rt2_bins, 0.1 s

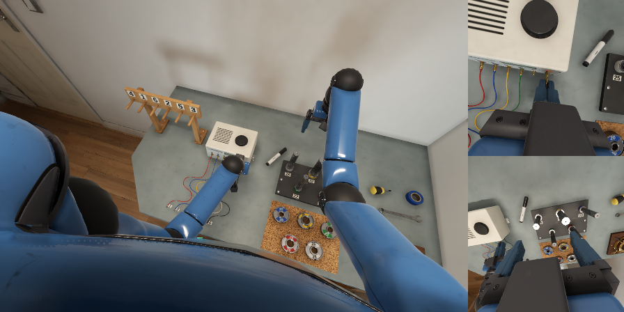R 626 -125 1101, 0 0 -100, 0 -100 0, 94. L 517 129 884, 48 0 -88, 0 -100 0, 5. Camera 94 20 1740, 47 15 -87, 31 -95 0

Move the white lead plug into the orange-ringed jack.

0 128 128 128 128 128 128 0 129 128 128 128 128 128 255
